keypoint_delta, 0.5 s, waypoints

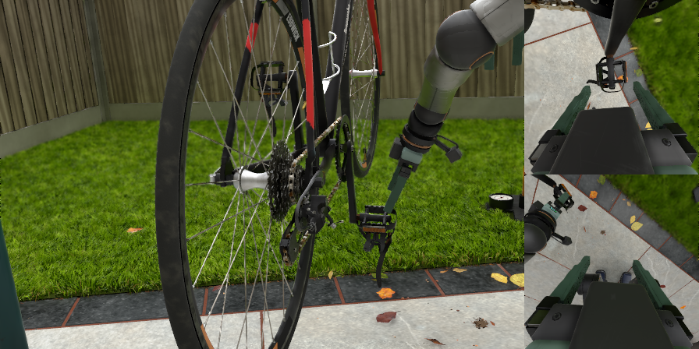R 503 142 1199, 0 100 0, 86 0 52, 80. L 259 420 1179, -30 91 30, 30 -21 93, 80. Camera 736, -2 28 96, 100 7 0

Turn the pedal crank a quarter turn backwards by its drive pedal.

R500500500 L524468487498502497498500497
